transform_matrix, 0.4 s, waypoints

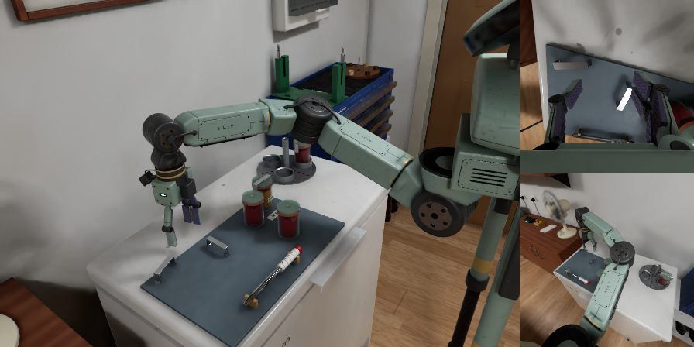R 770 222 93, -1 0 -100, 5 -100 0, 77. Base. Camera 256 806 659, 40 -77 -50, -90 -43 -6
matrix: 0.999 0.050 -0.009 0.770 0.050 -0.999 -0.003 0.222 -0.009 0.003 -1.000 0.093; gripper: 0.077
base: 0.000 0.000 0.000

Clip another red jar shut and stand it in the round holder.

matrix: 0.997 0.080 0.002 0.784 0.080 -0.997 -0.004 0.292 0.002 0.004 -1.000 0.063
